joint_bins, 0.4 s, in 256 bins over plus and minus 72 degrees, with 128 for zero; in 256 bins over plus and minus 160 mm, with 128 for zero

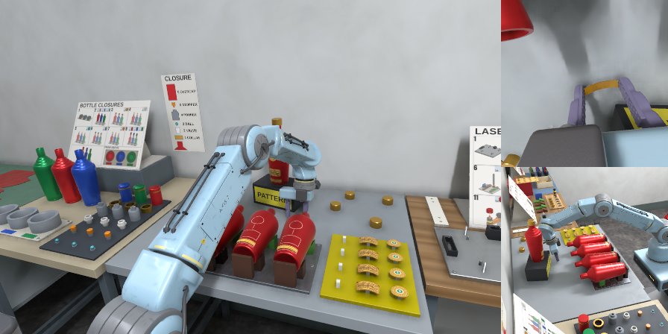R joints 8 56 -10 62 -18 87 142, 672 -141 10, -18 1 -98, 7 100 0, 45. Torso joints 374. Base. Camera -189 -294 500, 88 33 -34, 32 -94 -8

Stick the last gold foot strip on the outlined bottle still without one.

126 110 134 153 137 97 123 126 128 128 128 128
